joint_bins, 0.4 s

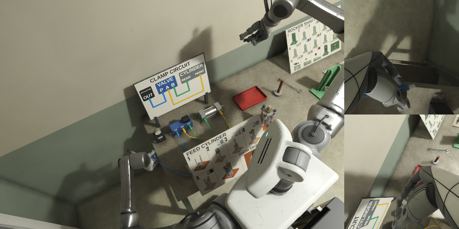R joints 97 99 -67 96 -74 87 -49, 565 -386 1342, 53 62 -58, 5 -70 -71, 12, tips 16 30 122, 18 71 123, 7 47 80, -11 43 71. L joints 26 48 -24 99 -121 83 -28, 597 224 869, 47 -68 -57, 25 -52 82, 0, tips 18 -40 121, 19 -63 123, 7 -48 68, -11 -47 60. Torso joints 753. Base. Camera 23 256 1990, 54 -20 -82, -57 -81 -17

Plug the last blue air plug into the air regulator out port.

128 128 128 128 128 128 128 31 128 128 128 128 128 128 128 128 128 128 128 128 143 119 104 142 95 126 123 0 128 128 128 128 128 128 128 128 128 128 128 128 128 128 128 128
